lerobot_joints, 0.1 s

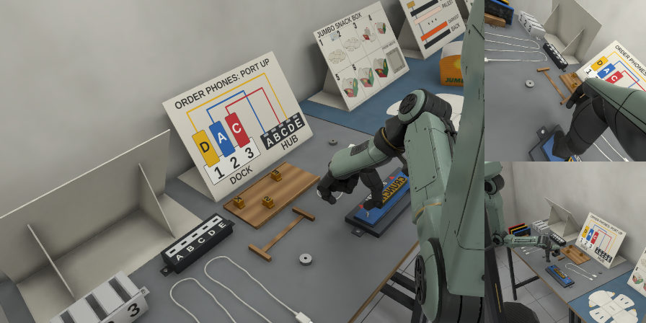R joints 73 -6 110 37 -94 -75, 302 -287 74, 1 -2 -100, 99 14 1, 37, tips 20 18 140, 20 95 141, 8 52 90, -13 48 80. Torso joints 752. Base. Camera 115 357 660, 48 -68 -56, -86 -49 -14
{"j1.pos": 72.7, "j2.pos": -6.2, "j3.pos": 110.0, "j4.pos": 37.0, "j5.pos": -94.3, "j6.pos": -74.9, "grip.pos": 32, "thumb_x.pos": 20.0, "thumb_y.pos": 18.0, "thumb_z.pos": 139.5, "index_x.pos": 19.8, "index_y.pos": 94.8, "index_z.pos": 141.0, "middle_x.pos": 7.8, "middle_y.pos": 52.5, "middle_z.pos": 89.9, "ring_x.pos": -13.0, "ring_y.pos": 48.4, "ring_z.pos": 79.8, "t1.pos": 752.0, "forward.pos": 0.0, "left.pos": 0.0, "turn_left.pos": 0.0}

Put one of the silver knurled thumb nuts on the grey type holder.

{"j1.pos": 65.7, "j2.pos": -7.8, "j3.pos": 111.2, "j4.pos": 37.9, "j5.pos": -96.6, "j6.pos": -77.4, "grip.pos": 25, "thumb_x.pos": 22.0, "thumb_y.pos": 23.0, "thumb_z.pos": 128.5, "index_x.pos": 22.8, "index_y.pos": 85.8, "index_z.pos": 130.0, "middle_x.pos": 7.8, "middle_y.pos": 52.7, "middle_z.pos": 89.2, "ring_x.pos": -13.0, "ring_y.pos": 48.4, "ring_z.pos": 79.9, "t1.pos": 752.0, "forward.pos": 0.0, "left.pos": 0.0, "turn_left.pos": 0.0}
